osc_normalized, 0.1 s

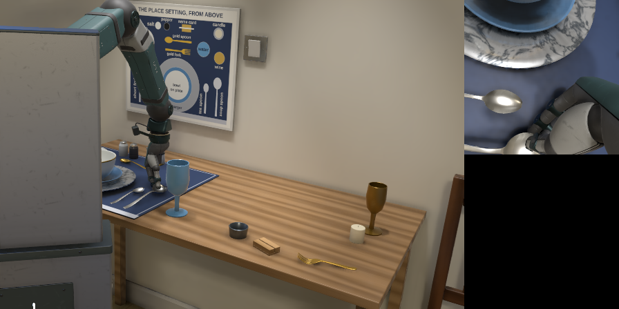R 492 -298 25, -60 -11 -79, 77 15 -61, 0, tips 15 41 124, 21 53 125, 4 54 126. Base. Camera -966 -99 583, 92 -27 -29, -27 -96 6

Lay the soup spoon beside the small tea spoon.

[-0.001, 0.005, 0.004, 0.000, 0.000, 0.000, 1.00, 0.000, -0.019, 0.006, 0.001, 0.013, 0.006, 0.000, 0.007, 0.007, 0.000, 0.000, 0.000]
